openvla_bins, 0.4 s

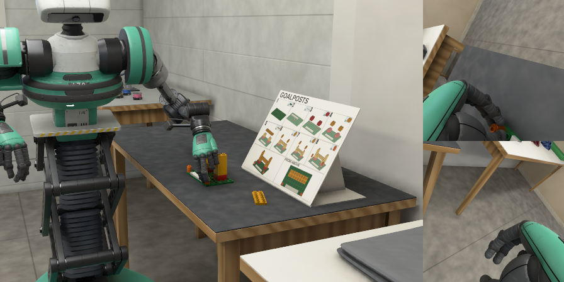R -487 84 1281, -1 97 23, 79 15 -60, 22, tips 15 28 124, 24 65 125, 6 65 125, -10 40 66, -21 39 59. L -18 114 1592, 22 95 22, 2 -23 97, 6, tips 16 -34 124, 23 -52 124, 8 -57 124, -10 -43 56, -22 -42 51. Base. Camera 499, 0 -97 -23

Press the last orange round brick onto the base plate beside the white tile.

128 128 128 128 128 128 60 128 128 128 128 128 128 128 128 128 128 128 128 128 128 128 128 119 126 128 128 128 0 129 128 128 127 133 126 128 128 129 128 128 128 128 128 128 128 128 128
